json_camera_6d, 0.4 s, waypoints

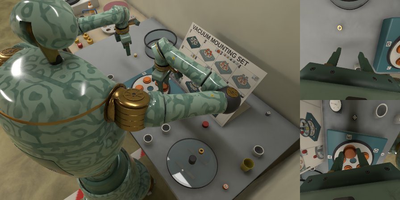R 62 -65 922, 7 58 81, -55 70 -46, 39. L -127 -275 1104, 7 58 81, 35 75 -56, 54. Base. Camera 842, -6 -58 -81
{"right": {"position": [0.062, -0.065, 0.922], "rotation": [0.834, 0.412, -0.368, -0.548, 0.699, -0.459], "gripper": 0.039}, "left": {"position": [-0.127, -0.275, 1.104], "rotation": [0.934, -0.324, 0.153, 0.352, 0.750, -0.560], "gripper": 0.054}, "base": [0.000, 0.000, 0.000]}

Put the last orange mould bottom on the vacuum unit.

{"right": {"position": [0.047, -0.054, 0.951], "rotation": [0.835, 0.415, -0.361, -0.547, 0.701, -0.458], "gripper": 0.029}, "left": {"position": [-0.127, -0.275, 1.103], "rotation": [0.934, -0.324, 0.153, 0.352, 0.750, -0.560], "gripper": 0.054}, "base": [0.000, 0.000, 0.000]}
